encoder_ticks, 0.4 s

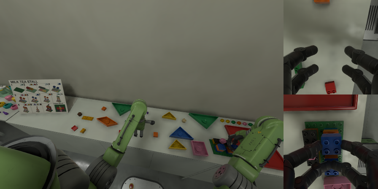R joints 42 -7 75 43 123 144 -100, 412 -498 86, 0 0 -100, -100 -1 0, 25, tips 18 -19 147, 18 22 146, -18 6 142, -18 -4 142. L joints -19 -36 86 64 64 -152 84, 409 82 86, 0 0 -100, -100 -2 0, 43, tips 19 30 146, 18 -30 146, -18 -29 146, -18 29 146. Torso joints 734. Base. Camera 113 14 725, 71 13 -70, 18 -98 0
2529,1965,2904,2537,3451,3684,914,25,18,-19,147,18,22,146,-18,6,142,-18,-4,142,1829,1641,3026,2779,2771,318,3005,43,19,30,146,18,-30,146,-18,-29,146,-18,29,146,734,0,0,2048

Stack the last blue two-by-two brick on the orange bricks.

2526,1964,2871,2557,3471,3657,938,10,18,11,132,20,-20,123,-18,-19,126,-18,19,126,1829,1641,3026,2780,2771,318,3005,43,19,30,146,18,-30,147,-18,-29,146,-18,28,146,734,0,0,2048
